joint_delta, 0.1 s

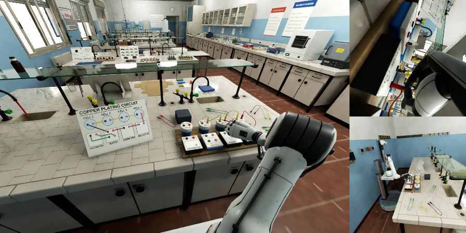R joints 54 31 105 70 80 128, 634 -384 1010, 88 -32 -35, 36 93 6, 0, tips 23 57 155, 26 75 157, 9 61 99, -14 57 89, -30 56 80. Torso joints 516. Base. Camera 26 139 1599, 80 -15 -58, -18 -98 0

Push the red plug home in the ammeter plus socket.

R499512498501496495501t503509495i502490495m500500496r500501496l500501497 B500500500
